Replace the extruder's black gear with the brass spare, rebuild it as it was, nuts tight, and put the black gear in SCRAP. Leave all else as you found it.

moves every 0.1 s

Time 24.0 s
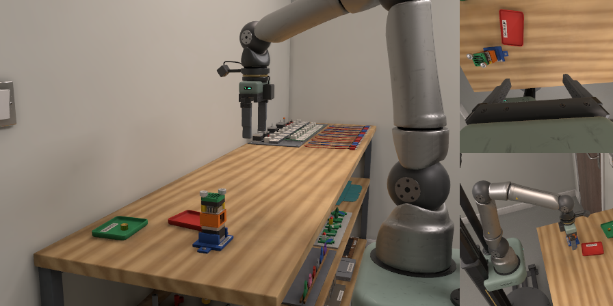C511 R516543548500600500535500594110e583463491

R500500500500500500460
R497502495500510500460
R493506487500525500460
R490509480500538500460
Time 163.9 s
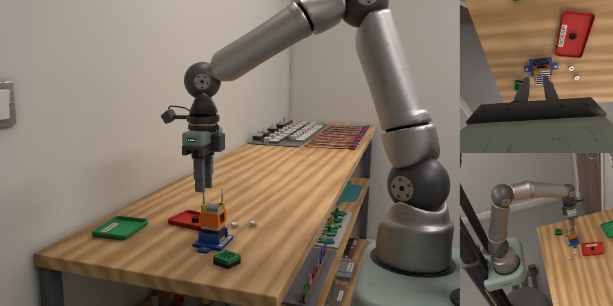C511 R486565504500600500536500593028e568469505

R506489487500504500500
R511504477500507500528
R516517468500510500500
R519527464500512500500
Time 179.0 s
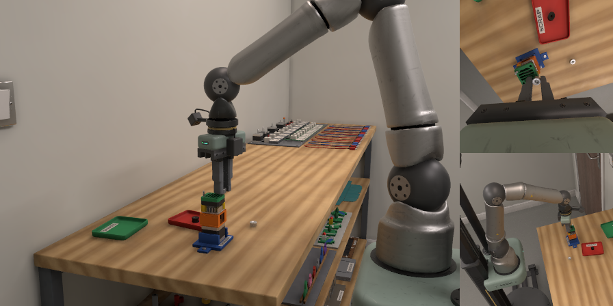C511 R496569508500600500569500572017e574466500

R498501500500554500500
R498501500500554500500
R498501501500554500500
R499501501500553500500
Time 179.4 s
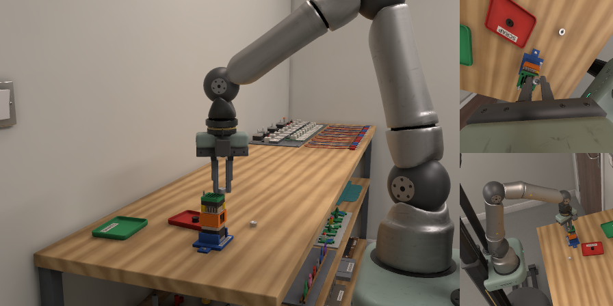C511 R496569508500600500600500497017e574466498

R499501501500553500500
R499501501500554500500
R499501500500554500500
R500501500500554500500e499500500
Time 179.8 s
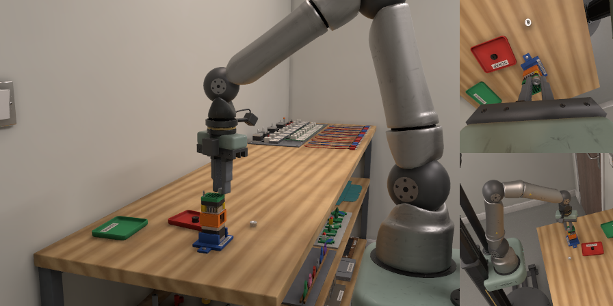C511 R496569508500600500566500425017e573466495

R500501500500554500500
R500501500500550500511
R500501500500531500500
R500500500500507500500
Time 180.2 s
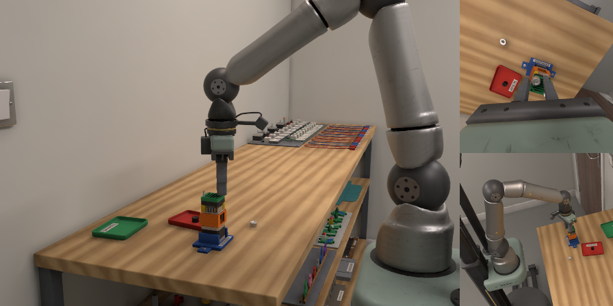C511 R496570508499600500504500400028e573465495

R500499500500478500500
R500500500500456500500
R500500500500447500500
R500500500500445500500
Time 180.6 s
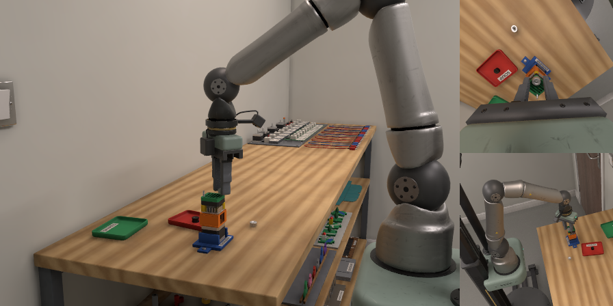C511 R496569508500600500555500416028e573465495

R500500500500445500500
R500500500501445500500e501501507
R500500500501445500500
R501500501500446500500
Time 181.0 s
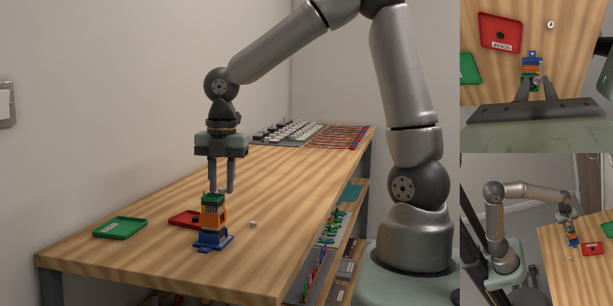C511 R496569508499600500599501485028e574466498

R500500500500446499500
R500500500500446499500
R500500500500446500500
R500500500500445500500e503501508
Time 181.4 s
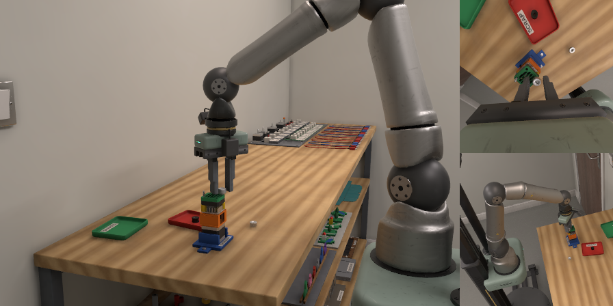C511 R496569508500600500578500563028e574466500

R500500500500445500500
R500500500500446500500
R500500500500446500500
R500500500500445500500e502502513
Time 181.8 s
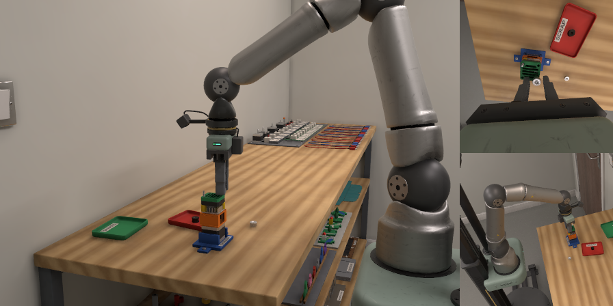C511 R496569508500600500505500600028e575467503

R500500500500445500500
R501500500500446500500
R500500500500446500500
R500500500500446500500e503507522
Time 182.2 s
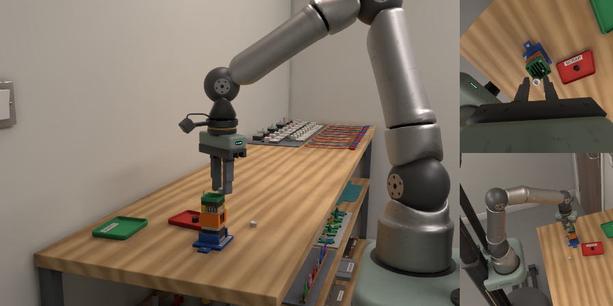C511 R496569508500600500429500570028e576468510

R500500500500446500500
R500500501500446500500
R500500500501445500500
R500500500500445500500e501515533
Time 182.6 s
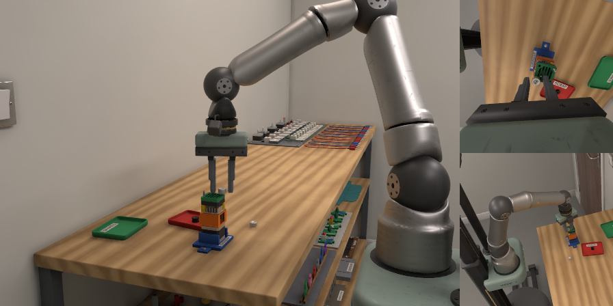C511 R496569508500600500400500494028e577472521

R500500500500446500500
R500500500500446500500
R501500499500446500500
R500500500500446500500
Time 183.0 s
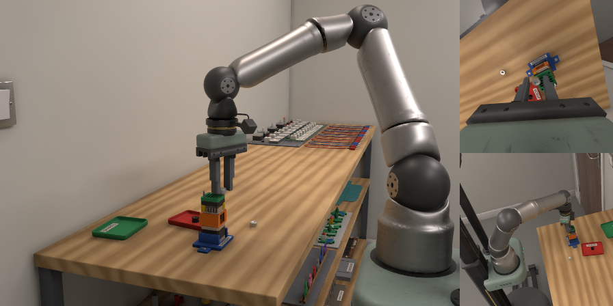C511 R496569508500600500438500422028e577481536

R500500501500446500500
R500500500500446500500
R500500500500446500500
R500501500500450500500
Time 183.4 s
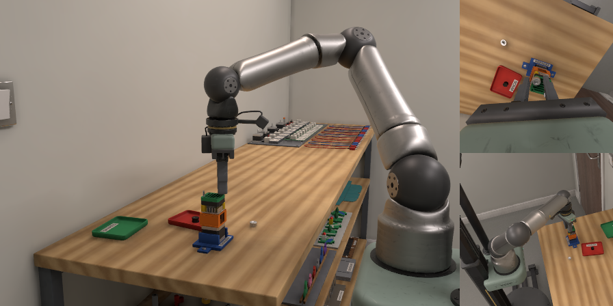C511 R496569508500600500516500401028e575493550

R500501500500469500500
R500500499500489500500
hold
hold
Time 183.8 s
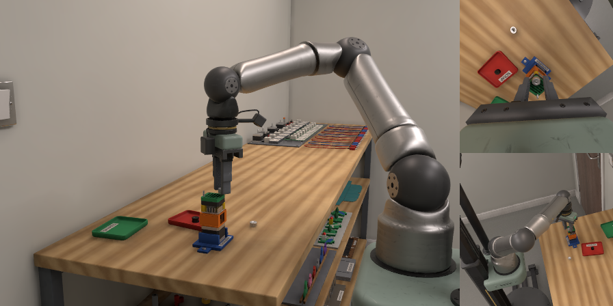C511 R496569508500600500543500410028e574497553

R500500500500501500472
hold
hold
hold
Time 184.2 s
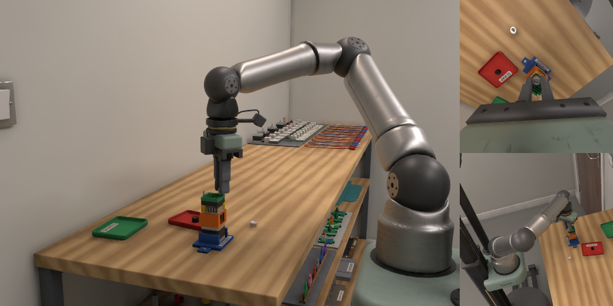C511 R496569508500600500542500409017e574497553

R500500500500504500500
R500501500500523500500
R500501500500544500500
R500501500500553500500e505476477
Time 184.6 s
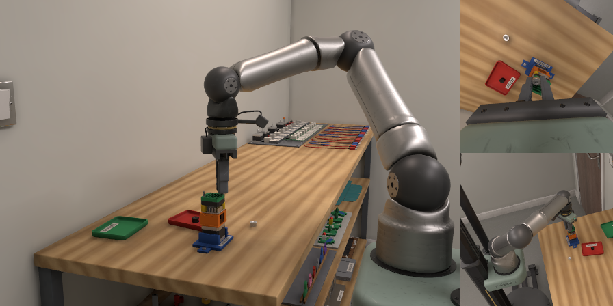C511 R496569508500600500509500400016e575491548

R500501500500554500500
R500501500500554500500
R500501500500554500500
R500501500500554500500
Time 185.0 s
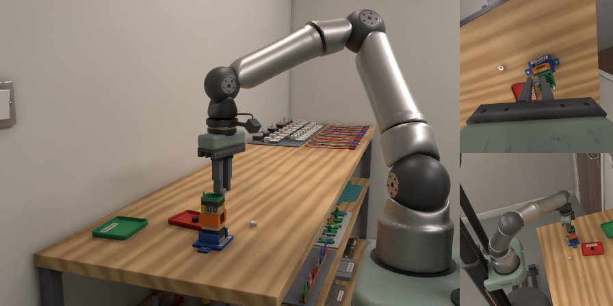C511 R496569508499600500432500426016e577480536

R500501500500555500500
R500501500500555499500
R500501500500554499500
R500501500500554500500
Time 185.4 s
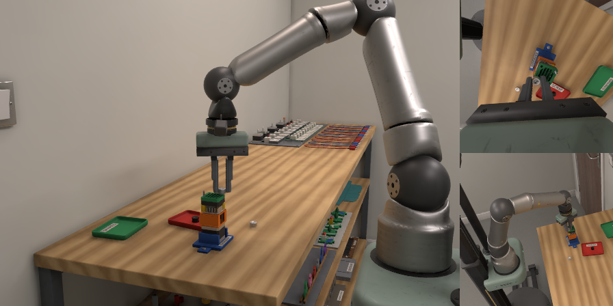C511 R496569508500600500400500501016e577472521

R500501500501554500500
R500501500501554500500
R500501500500554500500e498495481
R500501500500554500500
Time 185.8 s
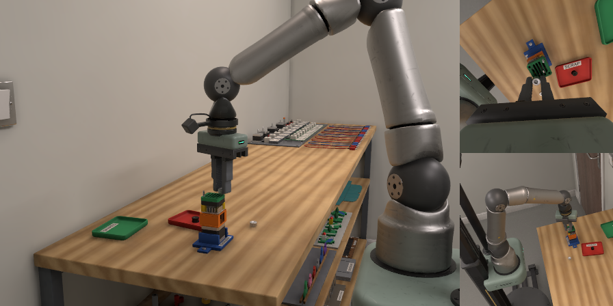C511 R496569508500600500434500575016e576468509

R500501500500554500500
R500501500500554500500
R500501500500554500500
R500500500500554500500
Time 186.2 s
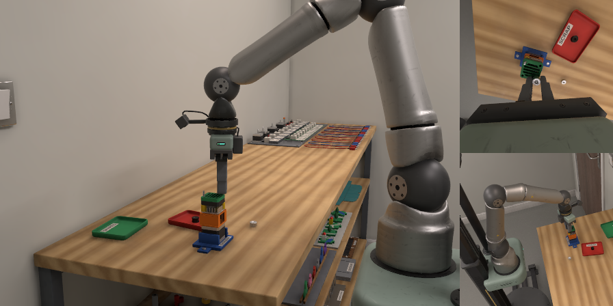C511 R496569508500600500511500599016e575466502

R500500500500555500500
R500500500500555500500e499499497
R500500500500554500500
R500500500500554500500
